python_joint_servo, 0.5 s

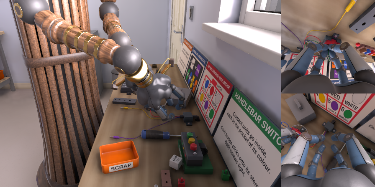R joints -37 19 15 59 35 -65 55, 595 203 905, 0 64 -77, 71 -54 -45, 36, tips 0 -28 179, 28 0 179, 0 28 179, -28 0 179. L joints -16 -11 -5 96 -28 -89 55, 443 228 881, 10 44 -89, -83 -45 -32, 9, tips 0 14 178, 13 0 177, -1 -15 178, -16 -1 178. Torso joints 686. Base. Camera 1070 -254 1275, -75 51 -43, 57 82 -1
right.servo_j([-0.639, 0.332, 0.257, 1.032, 0.615, -1.143, 0.967])
right.gripper.move(0.036)
right.move_thumb(0.000, -0.028, 0.179)
right.move_index(0.028, 0.000, 0.179)
right.move_middle(0.000, 0.028, 0.179)
right.move_ring(-0.028, 0.000, 0.179)
left.servo_j([-0.283, -0.199, -0.089, 1.668, -0.484, -1.546, 0.958])
left.gripper.move(0.009)
left.move_thumb(0.000, 0.014, 0.178)
left.move_index(0.013, 0.000, 0.177)
left.move_middle(-0.001, -0.015, 0.178)
left.move_ring(-0.016, -0.001, 0.178)
torso.move(0.686)
base.move(0.000, 0.000, 0.000)

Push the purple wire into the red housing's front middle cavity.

right.servo_j([-0.682, 0.075, 0.284, 1.364, 0.559, -1.029, 1.306])
left.servo_j([-0.296, -0.198, -0.120, 1.699, -0.481, -1.592, 0.981])
left.gripper.move(0.019)
left.move_thumb(0.000, 0.019, 0.179)
left.move_index(0.018, 0.000, 0.178)
left.move_middle(0.000, -0.019, 0.179)
left.move_ring(-0.019, 0.000, 0.179)
